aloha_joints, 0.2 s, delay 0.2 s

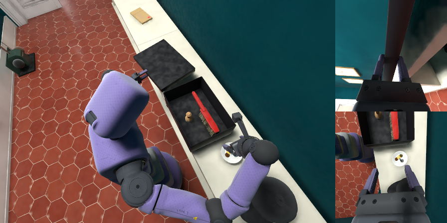R joints 82 43 -43 88 94 -106 -48, 418 -150 689, 5 42 -90, 100 0 6, 61. L joints 20 76 -99 59 -79 -83 -74, 260 512 478, 98 18 0, 0 0 -100, 29. Torso joints 276. Camera 190 -235 1296, 9 46 -88, 91 -40 -12
[0.350, 1.320, -1.734, 1.022, -1.371, -1.450, -1.290, 0.43, 1.429, 0.757, -0.757, 1.536, 1.638, -1.845, -0.831, 0.90, 0.276]

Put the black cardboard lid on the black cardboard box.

[0.267, 1.289, -1.628, 0.977, -1.408, -1.415, -1.282, 0.00, 1.379, 0.723, -0.726, 1.504, 1.594, -1.860, -0.854, 0.90, 0.316]
